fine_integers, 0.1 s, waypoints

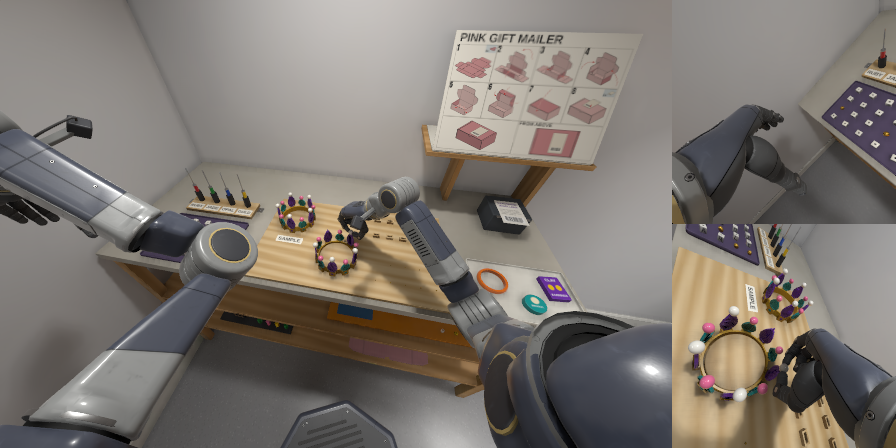R 557 -173 76, 0 0 -100, 86 50 0, 3, tips 18 33 106, 19 58 108, 7 44 68, -10 41 61, -22 40 56. L 535 404 279, 0 0 -100, -64 -77 0, 96, tips 15 12 123, 21 -106 124, 4 -106 125, -13 -107 122, -28 -104 102. Base. Camera 113 -19 591, 68 -16 -71, -23 -97 0
55689,-17330,7650,15631,27217,41,323,1818,3313,10588,1883,5849,10789,667,4423,6832,-967,4092,6141,-2159,4032,5567,53520,40389,27922,-29493,10744,84,9600,1509,1201,12308,2108,-10567,12423,401,-10621,12530,-1251,-10689,12155,-2812,-10439,10221,0,0,0

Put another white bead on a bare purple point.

55693,-17316,7654,15763,27125,-71,438,1818,3113,10588,1883,5949,10789,668,4424,6822,-962,4021,6183,-2131,4034,5562,53491,40352,27952,-29491,10744,87,9600,1509,1201,12308,2108,-10567,12423,401,-10621,12530,-1251,-10689,12155,-2812,-10439,10221,27,-65,4
